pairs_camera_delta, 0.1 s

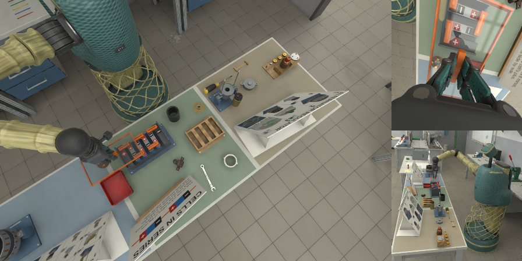R -361 111 776, 2 33 94, 55 78 -28, 13. Base. Camera 960, 1 -30 -95

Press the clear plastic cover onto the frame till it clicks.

position x=+43 y=-31 z=+3 rotation rx=+0.0 ry=+0.8 rz=-0.8 grip=-13 | base forward=+0 left=+0 turn_left=+0.0
